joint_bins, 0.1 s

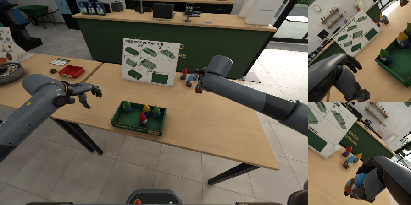R joints 47 68 -52 110 36 -72 73, 652 -265 926, 11 -3 -99, 95 -27 12, 37, tips 16 18 123, 26 71 125, 6 72 125, -14 65 121. L joints 0 64 -1 127 59 -63 13, 531 309 913, 10 -4 -99, -92 37 -10, 62, tips 17 -7 124, 27 -86 125, 6 -86 124, -16 -87 121. Torso joints 592. Base. Head 0 48. Camera 129 0 1345, 67 0 -74, 0 -100 0

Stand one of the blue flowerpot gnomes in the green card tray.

129 124 127 139 125 116 136 58 128 128 128 128 128 128 128 128 128 128 128 128 128 128 128 128 128 128 128 165 128 128 128 128 128 128 128 128 128 128 128 128 128 128 128 128 128 128
